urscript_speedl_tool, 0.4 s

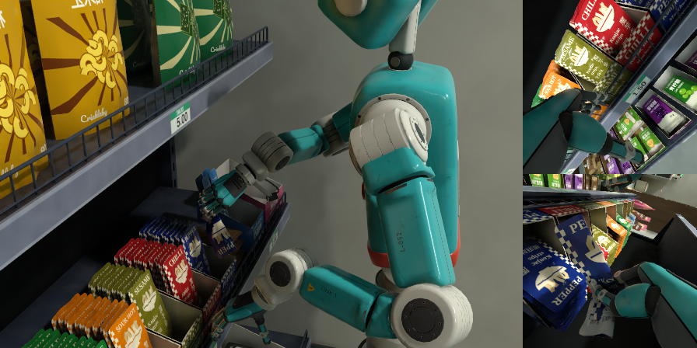R -101 484 930, -74 64 22, -27 1 -96, 0, tips 14 30 80, 14 39 84, 3 32 81, -9 29 80, -18 30 72. L -29 590 712, 0 100 0, 96 0 -28, 63, tips 10 8 81, 14 -69 82, 3 -70 83, -8 -70 80, -19 -69 68. Camera 657, 0 40 92, 100 0 0

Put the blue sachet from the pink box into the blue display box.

speedl(in_tool([0.003, -0.002, 0.012, -0.03, -0.37, -0.20]), a=5) # right
rq_move(253) # right
set_thumb([0.000, 0.000, 0.000]) # right
set_index([0.000, 0.000, 0.000]) # right
set_middle([0.000, 0.000, 0.000]) # right
set_ring([0.000, 0.000, 0.000]) # right
set_little([0.000, 0.000, 0.000]) # right
speedl(in_tool([0.000, 0.000, 0.000, 0.00, 0.00, 0.00]), a=5) # left
rq_move(0) # left
set_thumb([0.000, 0.000, 0.000]) # left
set_index([0.000, 0.000, 0.000]) # left
set_middle([0.000, 0.000, 0.000]) # left
set_ring([0.000, 0.000, 0.000]) # left
set_little([0.000, 0.000, 0.000]) # left
